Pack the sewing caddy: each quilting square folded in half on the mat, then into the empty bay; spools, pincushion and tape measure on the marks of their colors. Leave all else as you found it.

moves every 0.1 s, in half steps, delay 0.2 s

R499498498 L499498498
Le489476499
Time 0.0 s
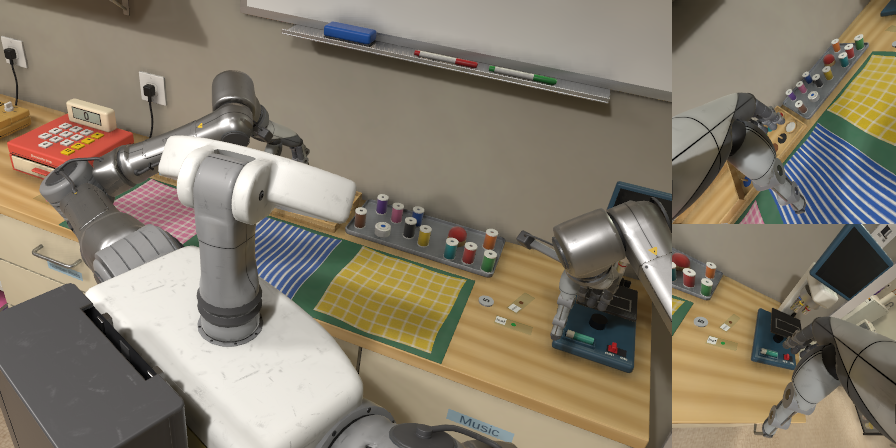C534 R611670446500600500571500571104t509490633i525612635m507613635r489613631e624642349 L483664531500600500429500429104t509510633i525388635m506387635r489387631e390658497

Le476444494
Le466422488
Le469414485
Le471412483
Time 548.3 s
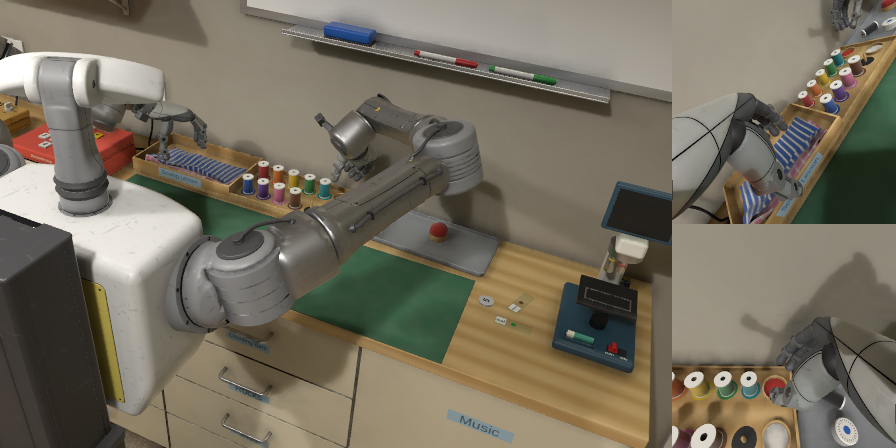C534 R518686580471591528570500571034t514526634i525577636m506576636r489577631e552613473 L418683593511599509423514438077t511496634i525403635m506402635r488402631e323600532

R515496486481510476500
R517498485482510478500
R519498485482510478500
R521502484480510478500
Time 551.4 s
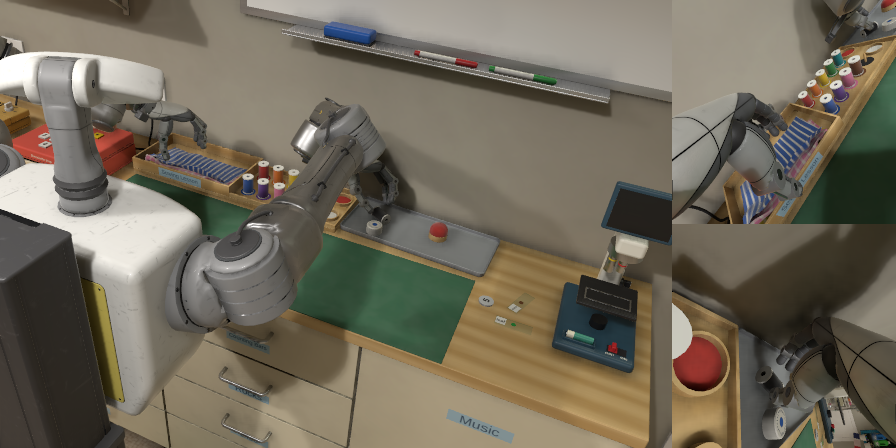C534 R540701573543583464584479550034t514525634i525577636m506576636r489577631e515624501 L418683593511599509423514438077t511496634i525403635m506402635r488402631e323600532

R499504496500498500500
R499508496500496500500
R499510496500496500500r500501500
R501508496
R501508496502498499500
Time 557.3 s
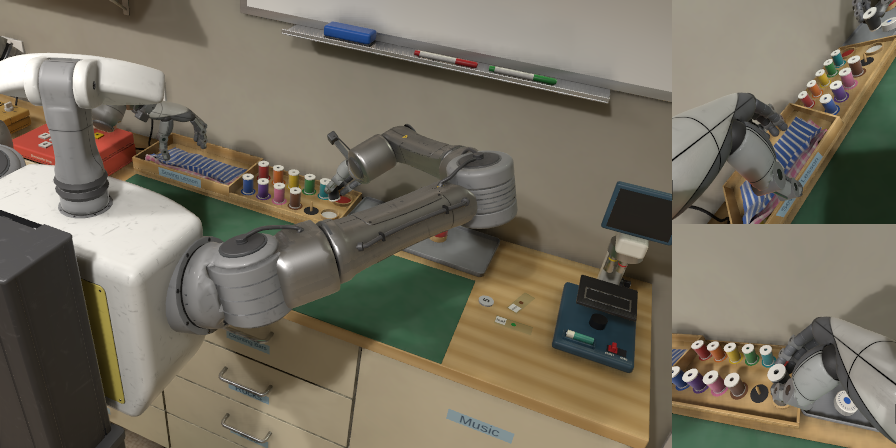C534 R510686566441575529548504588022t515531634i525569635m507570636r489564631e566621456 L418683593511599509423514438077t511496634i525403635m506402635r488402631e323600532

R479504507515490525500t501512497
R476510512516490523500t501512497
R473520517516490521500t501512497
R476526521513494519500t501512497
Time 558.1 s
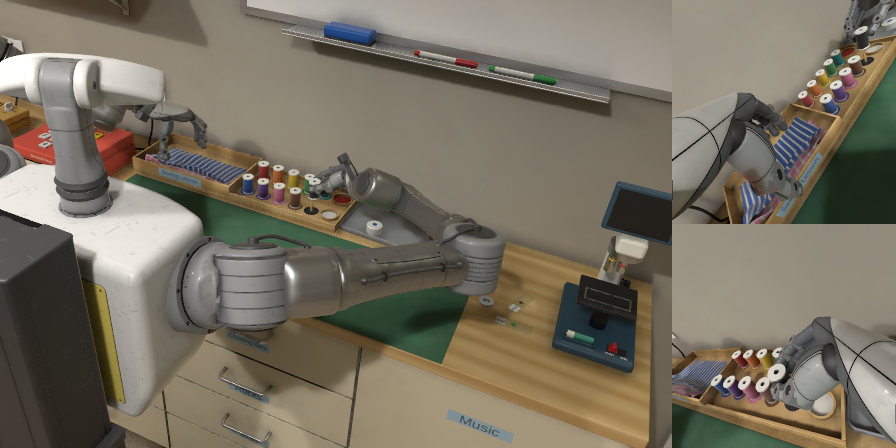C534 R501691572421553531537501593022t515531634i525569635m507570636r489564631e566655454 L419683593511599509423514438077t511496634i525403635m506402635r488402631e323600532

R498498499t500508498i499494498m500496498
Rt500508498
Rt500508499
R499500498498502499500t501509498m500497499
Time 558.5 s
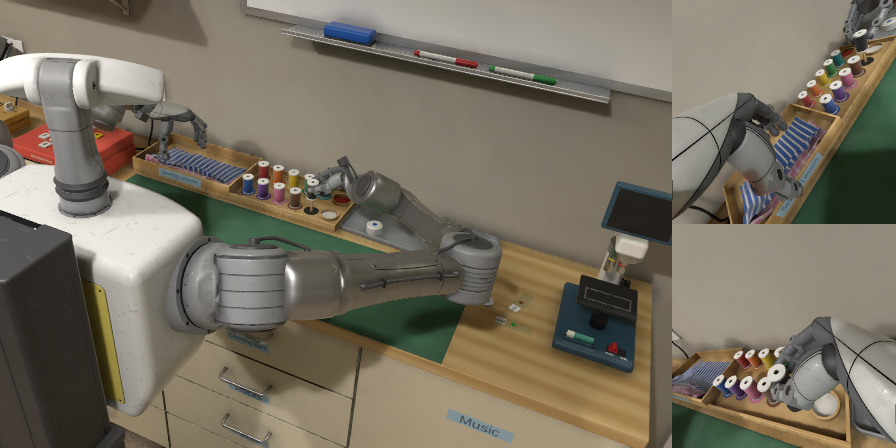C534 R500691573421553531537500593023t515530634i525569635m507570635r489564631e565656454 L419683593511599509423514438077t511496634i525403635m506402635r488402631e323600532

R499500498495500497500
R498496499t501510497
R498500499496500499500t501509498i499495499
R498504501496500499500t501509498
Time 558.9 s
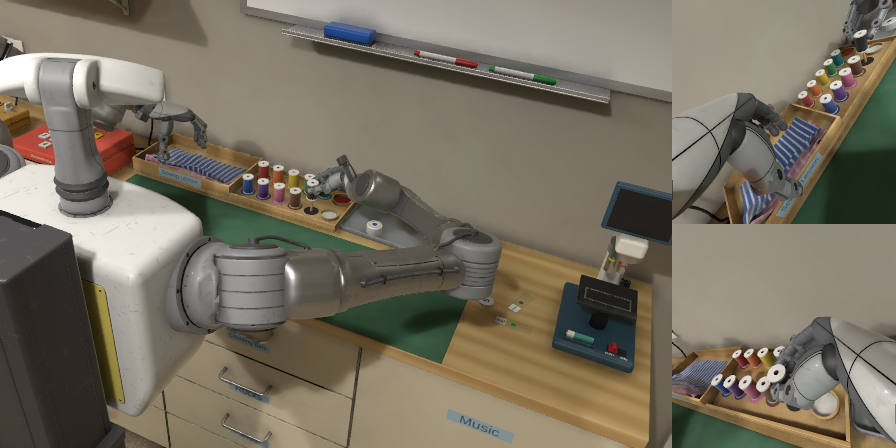C534 R500692573421554530537502593023t515530634i525569635m507570635r489564631e565654455 L418683593511599509423514438077t511496634i525403635m506402635r488402631e323600532

R500506500498500499500t501509498
R499508498t501509498
R499508496
R499508496
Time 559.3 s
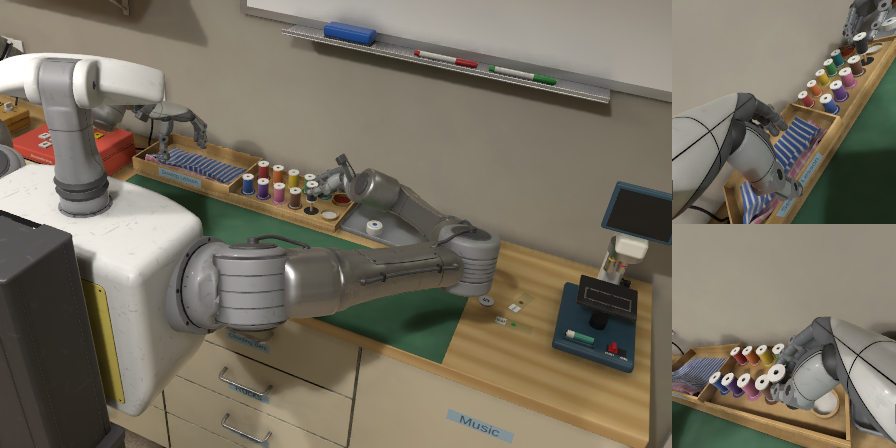C534 R500694573422555529537503593023t515530634i524569635m507570635r489564631e565654456 L418683593511599509423514438077t511496634i525403635m506402635r488402631e323600532

R499508498
R499510498
R499510498
R499510498
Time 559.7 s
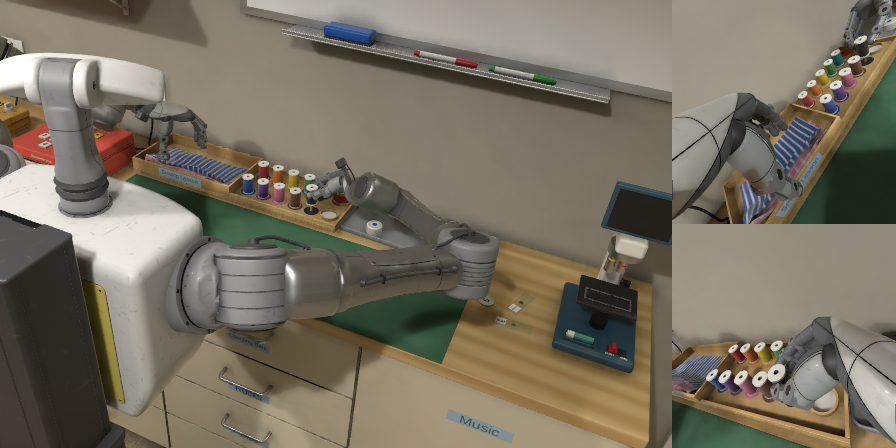C534 R500696573422555529537503593023t515530634i524569635m507570635r489564631e565656456 L418683593511599509423514438077t511496634i525403635m506402635r488402631e323600532

R499510498
R499510496
R499508496
R499508498
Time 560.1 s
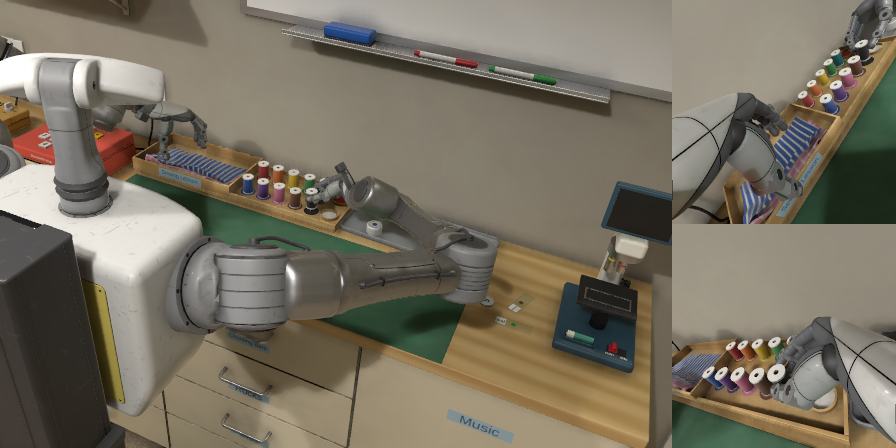C534 R500698573422555529537503593023t515530634i524569635m507570635r489564631e564658456 L418683593511599509423514438077t511496634i525403635m506402635r488402631e323600532

R499508498
hold
hold
R499498498
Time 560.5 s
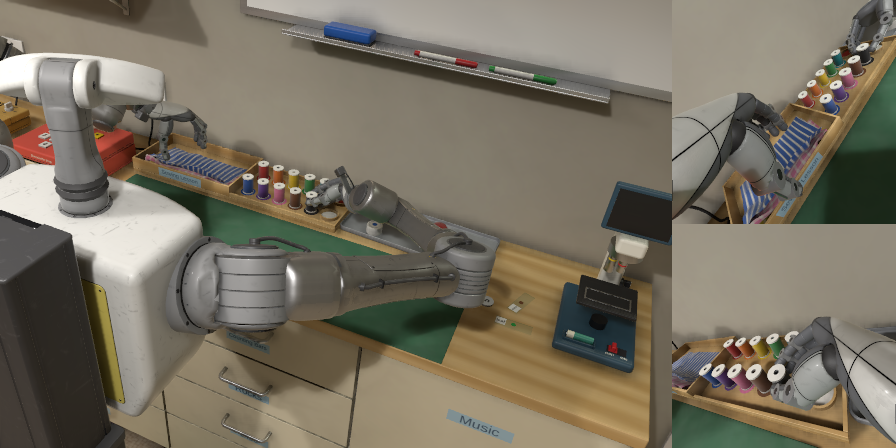C534 R500700573422555529537503593023t515530634i524569635m507570635r489564631e564660456 L419683593511599509423514438077t511496634i525403635m506402635r488402631e323600532

hold
Rt500506499i500496499m500498500
Rt500501500i500499500m500499500
Rt500499500i500501500m500501500
Rr500501500
Rt500499500i500501500m500501500r500502500
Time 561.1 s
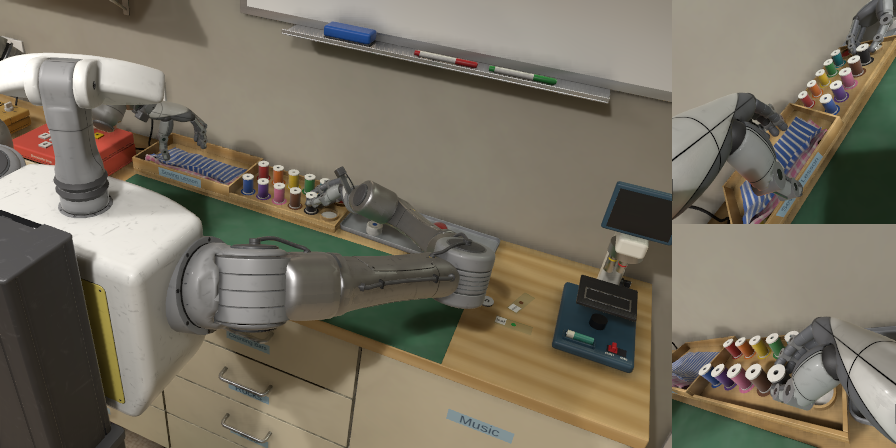C534 R500700573422555529537503593025t515529634i525570636m507570636r489564631e564660456 L418683593511599509423514438077t511496634i525403635m506402635r488402631e323600532

Ri500501500m500501500
Rt499496500i500504500m500504500r500504500
Rr500504500
Rt500498500i500504500r500506500
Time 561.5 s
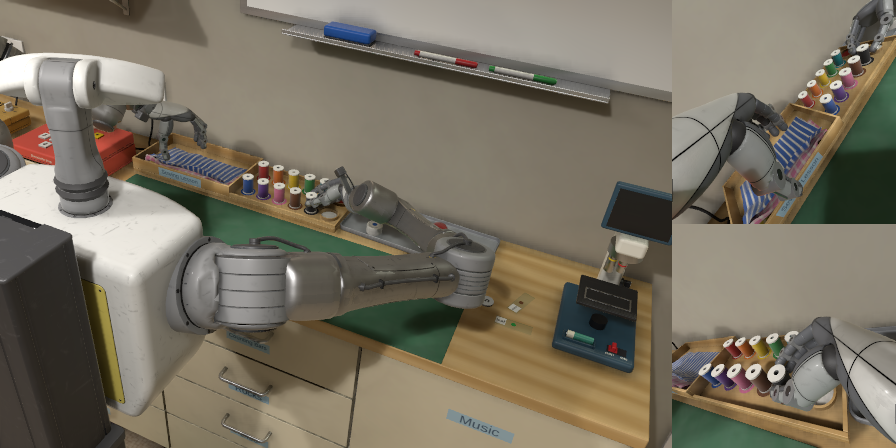C534 R500700573422555529537503593028t515528634i525572636m507572635r489566631e564660456 L418683593511599509423514438077t511496634i525403635m506402635r488402631e323600532

Rr500508500
Rm500501500
hold
hold
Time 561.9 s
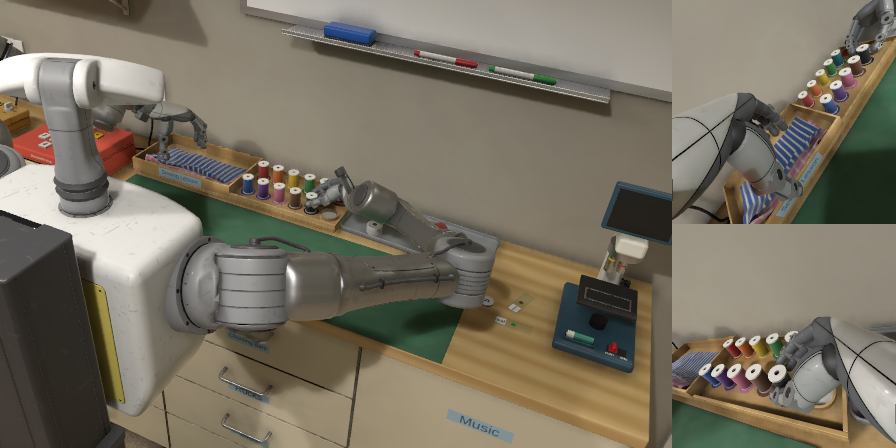C534 R500700573422555529537503593034t514526634i525576636m507575635r489575631e564660456 L418683593511599509423514438077t511496634i525403635m506402635r488402631e323600532

hold
hold
R498496499
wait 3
R509484494t500498500i500502500m500502500r500503500
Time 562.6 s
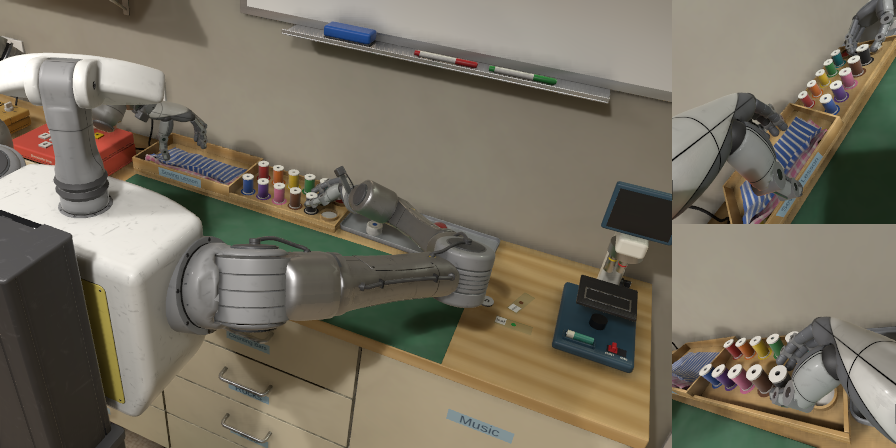C534 R500700573422555529537503593034t514526634i525576636m507576635r489576631e564659456 L418683593511599509423514438077t511496634i525403635m506402635r488402631e323600532

R518468489499502498500t499495500i500506500m500506500r500506500
R525458485496506491500t499491500i500509500m500509500r500509500e516424500
R530456482490508486500t499491500i500509500m500509500r500509500e516386504
R540460479487512483500e510376506
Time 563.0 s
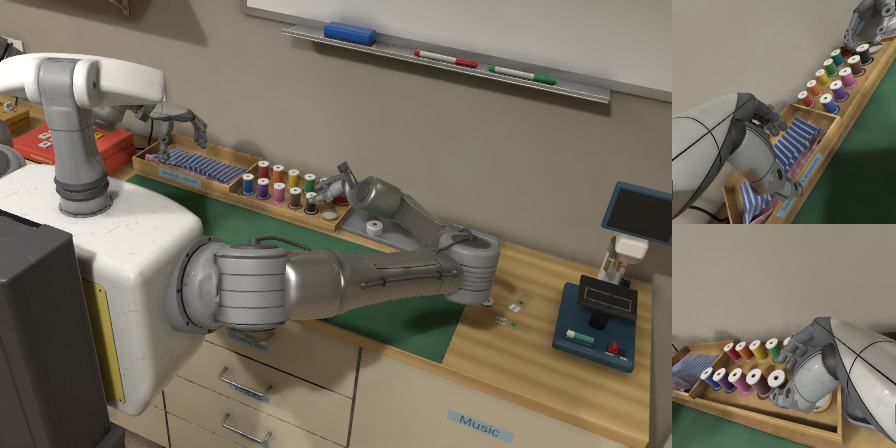C534 R503695571424558530539504592044t514521634i525581636m507581636r489581631e566651455 L419683593511599509423514438077t511496634i525403635m506402635r488402631e323600532

R546472478486514479500
R551480481486514477500
R553482482484514477500
R553486482484514477500
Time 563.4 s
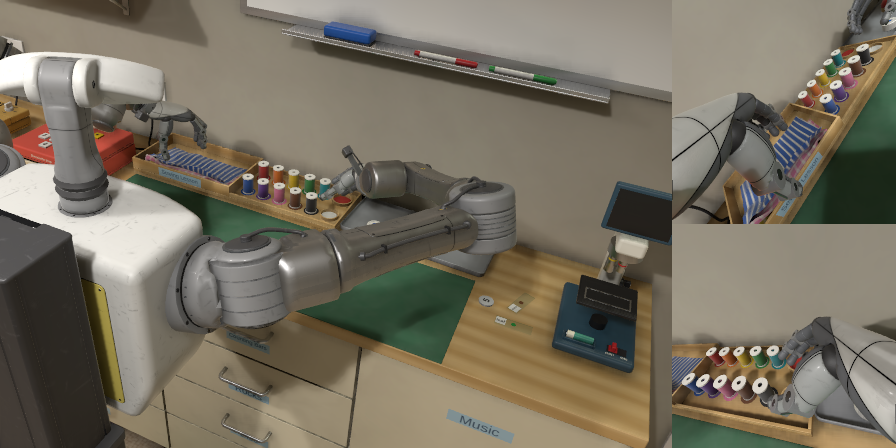C534 R515689567437572531550506587055t513515634i525587636m507587636r489587631e567626454 L418683593511599509423514438077t511496634i525403635m506402635r488402631e323600532

R554488484486514477500
R552490485486514477500
R554492484484516477500
R556494485483516475500
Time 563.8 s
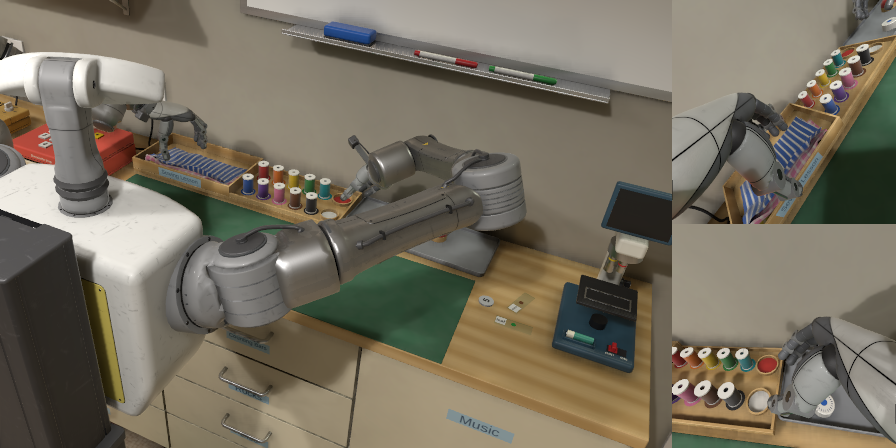C534 R526688564451582530558506581055t513515634i525587636m507587636r489587631e566616453 L419683593511599509423514438077t511496634i525403635m506402635r488402631e323600532

R556496485485514475500
R556498485486514477500
R558500485484514477500e487480514
R561502486484514477500e486482516
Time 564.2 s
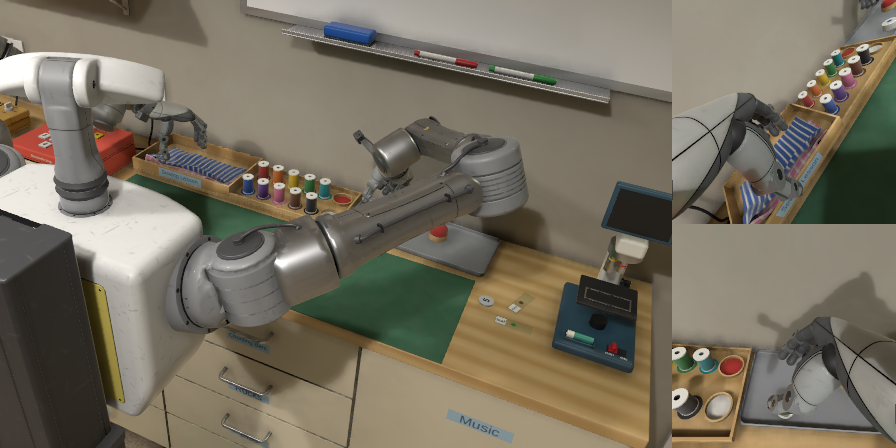C534 R539687561468591525568504573055t513515634i525587636m507587636r489587631e565610452 L419683593511599509423514438077t511496634i525403635m506402635r488402631e323600532

R561504486486514477500
R563504488486514477500
R565506487486514477500
R567508487486516477500
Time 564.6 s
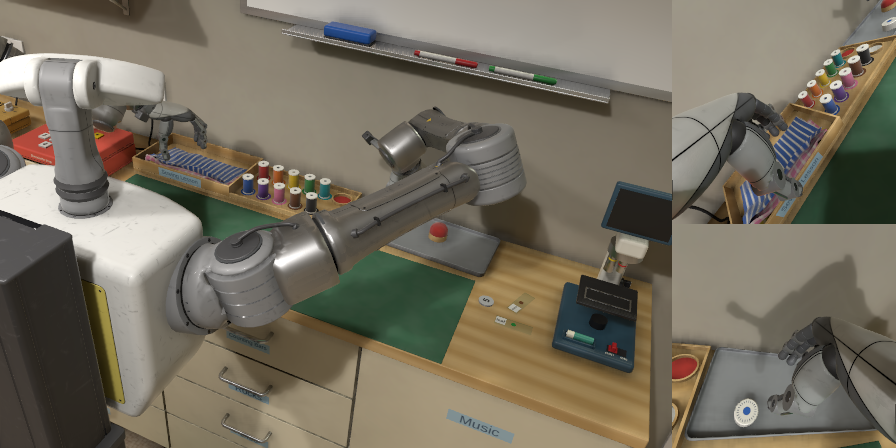C534 R553688559486597518576499565055t513515634i525587636m507587636r489587631e563606454 L419683593511599509423514438077t511496634i525403635m506402635r488402631e323600532

R567512489486516479500
R565522489487514481500
R561532488487510483500
R541538491493506487500
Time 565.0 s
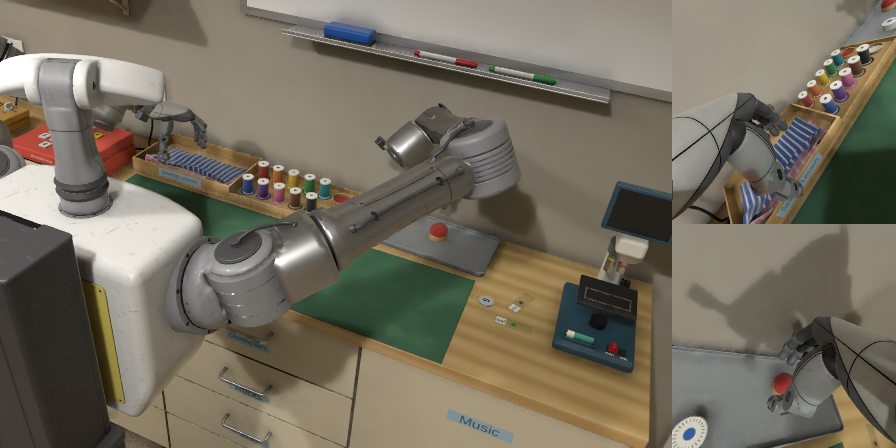C534 R569691556502600509582493557055t513515634i525587636m507587636r489587631e561607458 L418683593511599509423514438077t511496634i525403635m506402635r488402631e323600532

R521536493
R505522495
hold
R498498499500500500500
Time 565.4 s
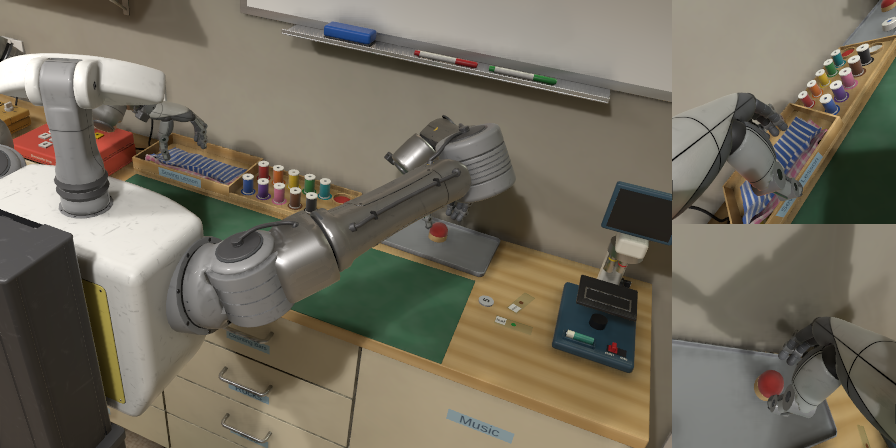C534 R575698555507600505583491555055t513515634i525587636m507587636r489587631e561610460 L419683593511599509423514438077t511496634i525403635m506402635r488402631e323600532

R499498498
hold
R499504498
R499508498
R502514499
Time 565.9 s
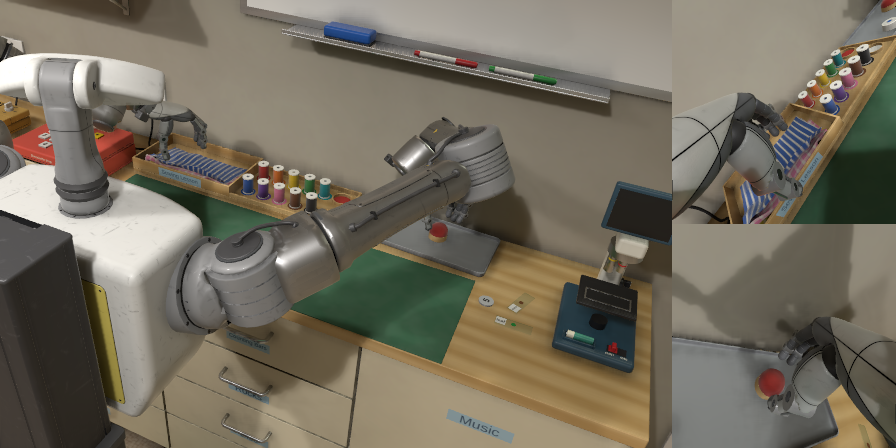C534 R575698555507600505583491555055t513515634i525587636m507587636r489587631e561610460 L419683593511599509423514438077t511496634i525403635m506402635r488402631e323600532

R502520499
R499522498
R499522498e494512516
R499516498
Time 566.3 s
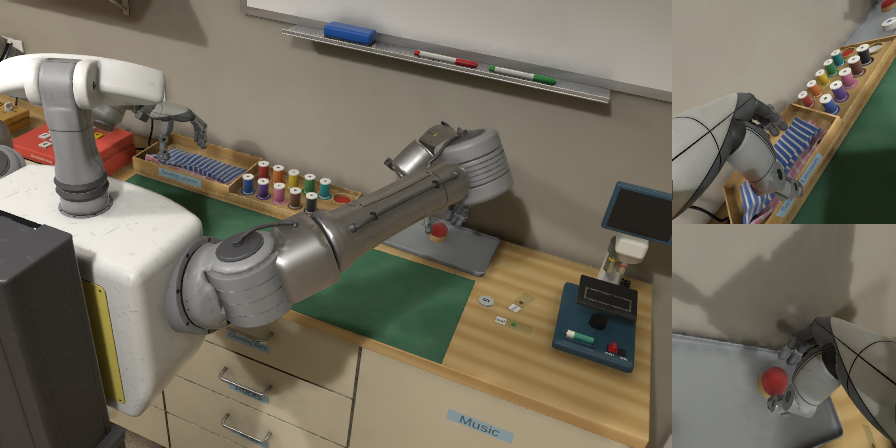C534 R575702555507600505583491555055t513515634i525587636m507587636r489587631e561613461 L419683593511599509423514438077t511496634i525403635m506402635r488402631e323600532

R499510498
R499506496
hold
R499498498
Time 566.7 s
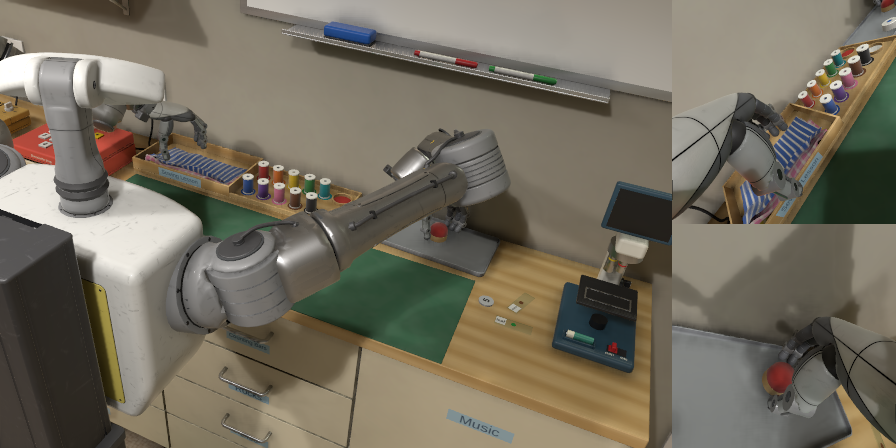C534 R575705555507600505583491555055t513515634i525587636m507587636r489587631e560614462 L419683593511599509423514438077t511496634i525403635m506402635r488402631e323600532

hold
Rt501504500i500498500m500498500r500498500
Rt501507500i500495500m500494500r500495500
Ri500491500m500491500r500492500
Rt501504500i500495500m500494500
Rt501504500i500495500m500494500r500495500
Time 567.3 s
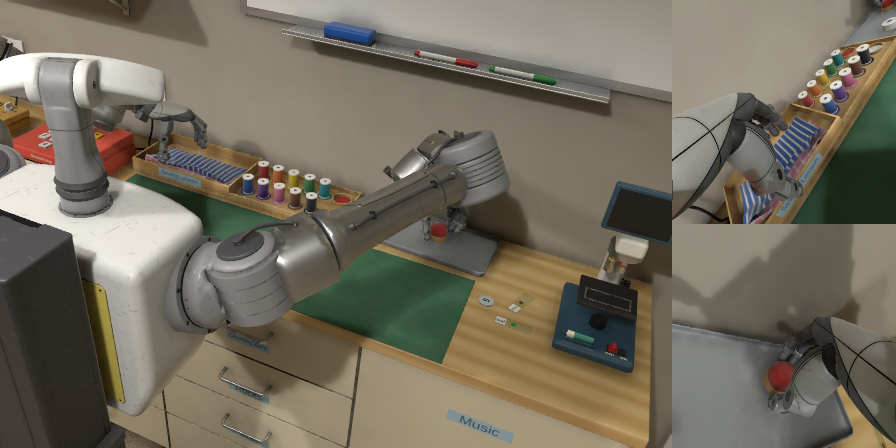C534 R575706555507600505583491555045t514521634i525582636m507581636r489583631e560614462 L419683593511599509423514438077t511496634i525403635m506402635r488402631e323600532

Ri500496500r500495500
Rt500501500i500498500m500499500r500495500
Rt500506499i500497499m499498499r500495500
Rt501512497i499495498m499497498
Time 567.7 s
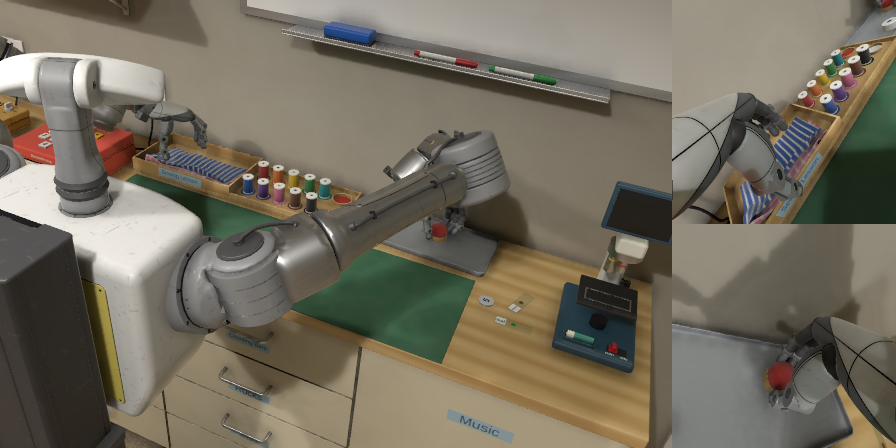C534 R575706555507600505583491555040t514522634i525577636m507578636r489577631e560614462 L419683593511599509423514438077t511496634i525403635m506402635r488402631e323600532

Rt501514497i499493498m500496498
Rt501512498m500495499
Rt500509498i500494499r500498500
Rt500509498
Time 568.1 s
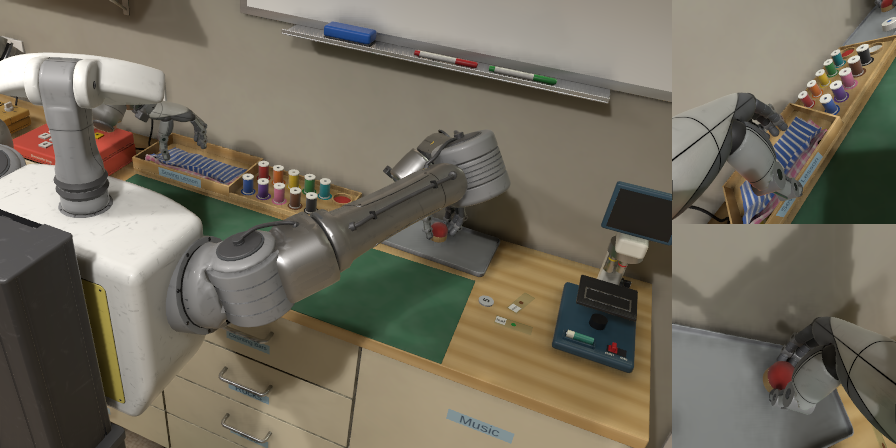C534 R575706555507600505583491555038t514524634i525577635m506578635r489573631e560614462 L419683593511599509423514438077t511496634i525403635m506402635r488402631e323600532

Rt500509499r500499500
Rt500509499m500496499
R499496498t500510499
R498482499t500510498
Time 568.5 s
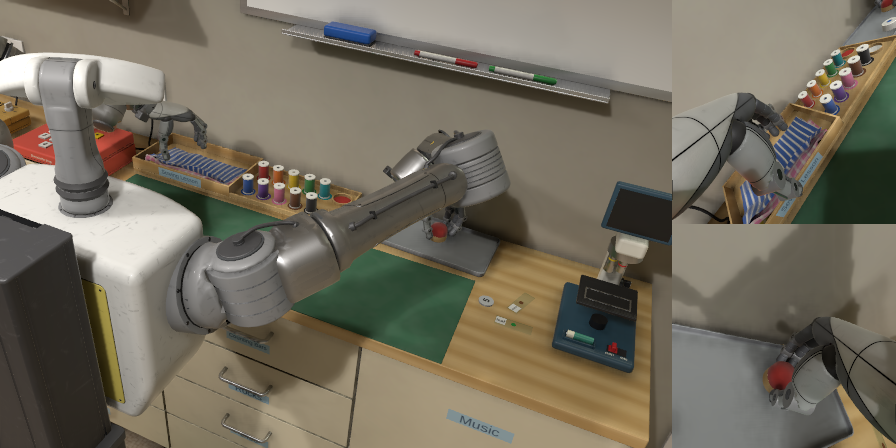C534 R575706555507600505583491555038t514523634i525577635m506577635r489571631e560614462 L419683593511599509423514438077t511496634i525403635m506402635r488402631e323600532

R494466500t500510498
R479452507t500510498
R461448516t500510498
R439458528t500510498
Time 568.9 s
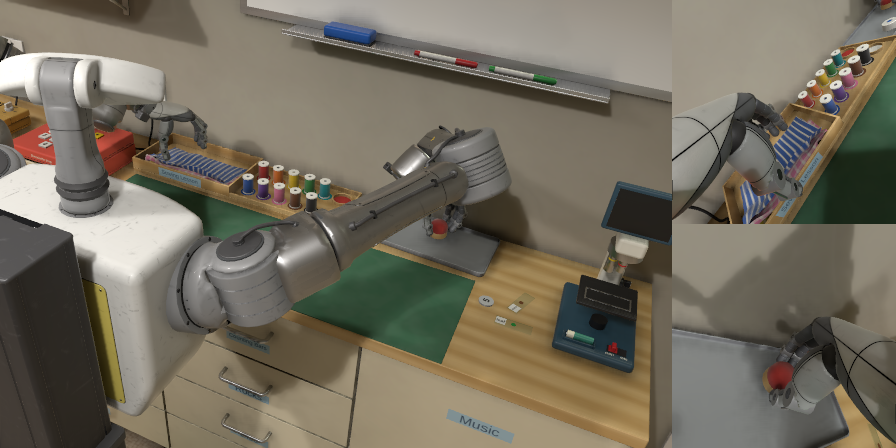C534 R574701555507600505583491555038t514523634i525577635m506578635r489571631e560611462 L419683593511599509423514438077t511496634i525403635m506402635r488402631e323600532

R425476536t500510498
R417488540t500510498
R415494541t500510498
R418494542t500511498
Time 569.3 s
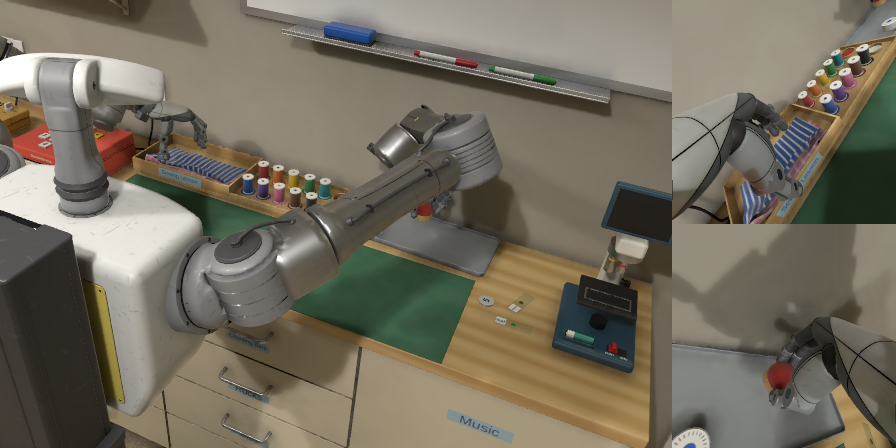C534 R561694562507600505583491555038t514523634i525577635m506578635r489571631e554608470 L418683593511599509423514438077t511496634i525403635m506402635r488402631e323600532

R418494542t500513497i499493499m500495498
R418496542t500514497
R416500542t500514497
R418502542t500514498i499492499e436512556
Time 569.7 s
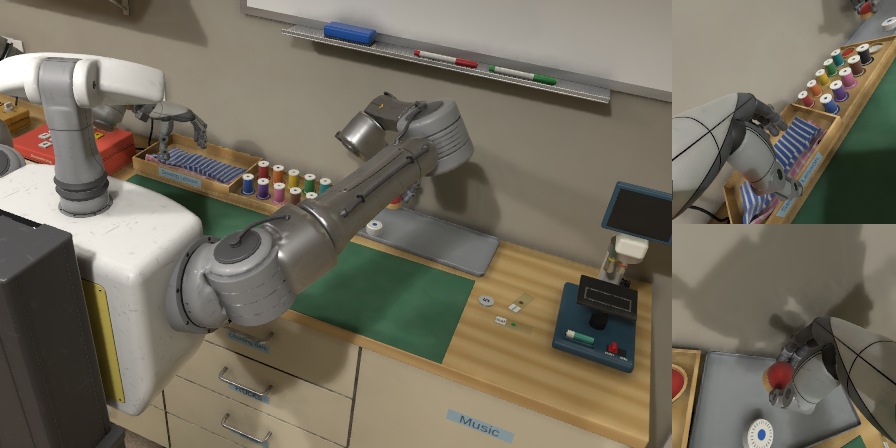C534 R543693572507600505583491555037t514524634i525577635m506578635r489571631e543609481 L418683593511599509423514438077t511496634i525403635m506402635r488402631e323600532

R420502541t500513498
R428508539t500513497
R437516535t500513497
R458524523t499513497i499493498m500495499
